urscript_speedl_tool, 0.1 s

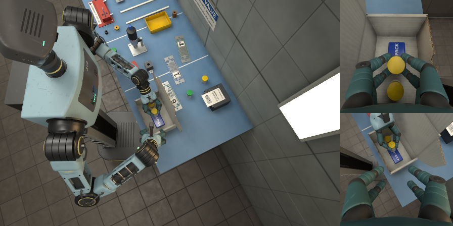R -75 958 171, 3 87 50, 100 0 -6, 49, tips 19 -33 131, 19 32 131, -19 33 131, -19 -33 131. L -87 1114 327, 29 76 -59, -90 0 -44, 17, tips 19 16 130, 19 -17 131, -19 -18 131, -19 18 130. Base. Camera 1180, 0 96 28, 100 0 0

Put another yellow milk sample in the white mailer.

speedl(in_tool([0.000, 0.000, 0.000, 0.00, 0.00, 0.00]), a=5) # right
rq_move(141) # right
set_thumb([0.000, 0.000, 0.000]) # right
set_index([0.000, 0.000, 0.000]) # right
set_middle([0.000, 0.000, 0.000]) # right
set_ring([0.000, 0.000, 0.000]) # right
speedl(in_tool([0.000, 0.000, 0.000, 0.00, 0.00, 0.00]), a=5) # left
rq_move(224) # left
set_thumb([0.000, 0.000, 0.000]) # left
set_index([0.000, -0.010, 0.004]) # left
set_middle([0.000, -0.023, 0.009]) # left
set_ring([0.000, 0.013, 0.007]) # left
set_base([0.000, 0.000, 0.00])
